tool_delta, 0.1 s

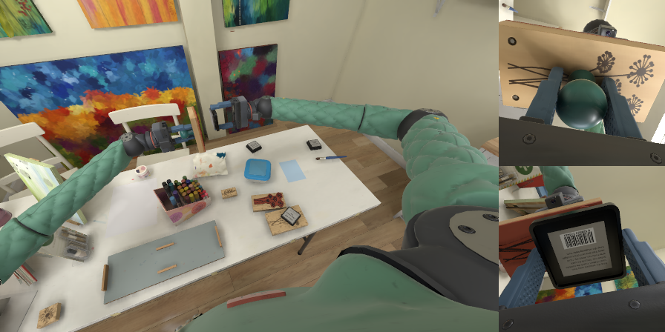R -125 424 601, -94 -1 -35, -2 -100 7, 75. L -228 473 579, 94 0 35, 0 -100 0, 38. Base. Camera 831, 0 76 65, 100 0 0

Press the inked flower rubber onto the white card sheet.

R497490511503500500490 L500496489505499500462 B500500500
